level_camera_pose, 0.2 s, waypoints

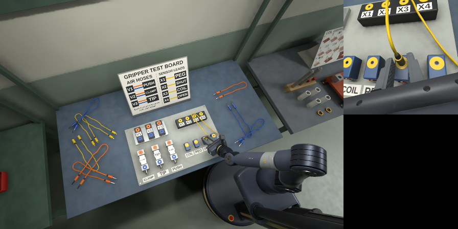R 252 1029 271, -43 64 63, 82 -1 57, 25. Base. Camera 1086, 3 92 39, 100 -3 0
R563757318457564563582499557025 B500500500

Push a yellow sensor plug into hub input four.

hold
